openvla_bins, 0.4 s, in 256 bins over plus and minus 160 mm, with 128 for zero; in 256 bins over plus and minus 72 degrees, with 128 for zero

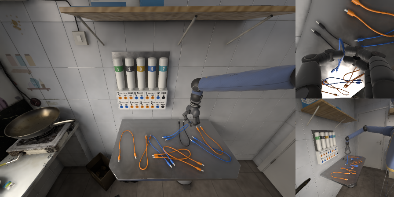R 347 208 908, 0 86 51, 51 44 -74, 0, tips 0 -14 158, 15 9 160, -15 6 159. Base. Head 7 31. Camera 773, 0 -86 -52

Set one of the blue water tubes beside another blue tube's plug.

160 180 171 128 128 128 0 128 128 128 128 128 128 128 128 128 128 128 128 128 128
